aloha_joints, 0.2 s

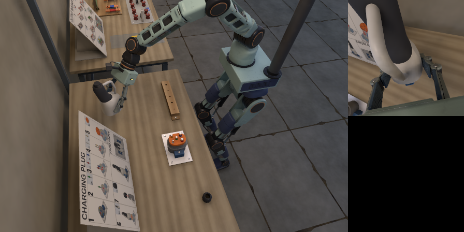R joints -26 44 -30 92 77 34 95, 711 134 159, 51 32 -80, 52 -85 -1, 73. Torso joints 390. Base. Camera 646 880 999, -18 -58 -79, -97 24 4
[-0.446, 0.775, -0.521, 1.608, 1.351, 0.597, 1.663, 0.53, 0.390, 0.000, 0.000, 0.000]

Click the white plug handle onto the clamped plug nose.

[-0.544, 0.659, -0.496, 1.812, 1.436, 0.433, 1.654, 0.46, 0.390, 0.000, 0.000, 0.000]
